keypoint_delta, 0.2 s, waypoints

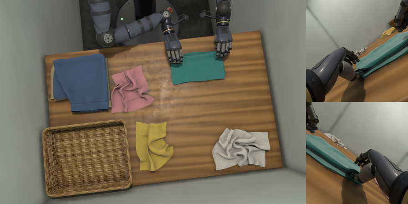R 134 1132 333, 20 71 -68, 20 -70 -68, 33, tips 15 22 124, 21 70 126, 4 70 125, -12 71 121, -28 72 109. L 338 1131 364, -1 71 -70, 1 71 71, 33, tips 15 -22 125, 21 -70 125, 4 -71 125, -13 -70 122, -27 -71 110. Base. Camera 1169, 0 100 10, 100 0 0

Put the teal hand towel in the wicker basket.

R501498500497503503499497497t500499499i500502500m500502500r500502500l500502500 L500497501500505506500499498t500501500i500498500m500499500r500498500l500497500 B500500500
